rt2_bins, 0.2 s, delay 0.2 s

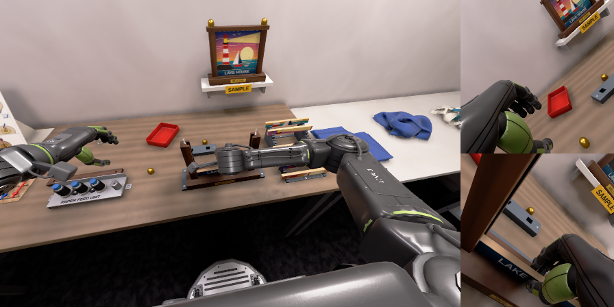R 470 -39 60, 9 -5 -99, 99 5 9, 7, tips 15 34 124, 22 56 126, 4 56 126, -13 58 121, -27 52 109. L 458 292 223, 41 -10 -91, -88 21 -42, 49, tips 14 -15 124, 20 -78 126, 4 -79 125, -12 -79 122, -28 -81 109. Base. Camera 100 -10 552, 66 -10 -74, -15 -99 0

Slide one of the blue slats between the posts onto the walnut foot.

0 129 128 135 128 128 128 223 128 122 129 128 133 129 128 131 129 128 131 128 128 131 128 128 128 128 128 128 128 126 128 128 128 128 128 128 128 128 128 128 128 128 128 128 128 128 128 128
